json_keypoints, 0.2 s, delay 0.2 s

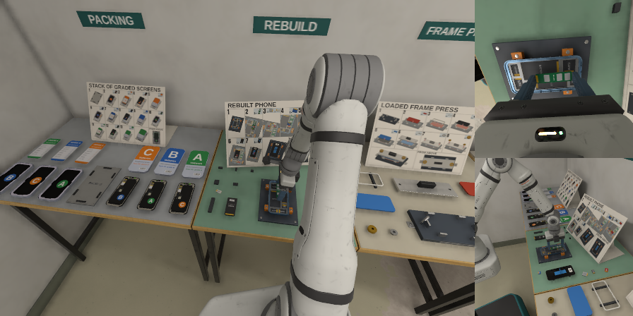R 516 -109 52, 7 11 -99, 96 -26 4, 73. Base. Camera 5 139 739, 72 -11 -69, -14 -99 0
{"arm": {"points": [508.1, -121.8, 171.3, 471.3, -96.6, 50.5, 561.3, -121.2, 54.1]}, "base": [0.0, 0.0, 0.000]}

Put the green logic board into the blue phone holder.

{"arm": {"points": [500.3, -137.0, 170.6, 461.1, -117.1, 50.1, 548.1, -142.0, 51.7]}, "base": [0.1, 0.0, 0.000]}
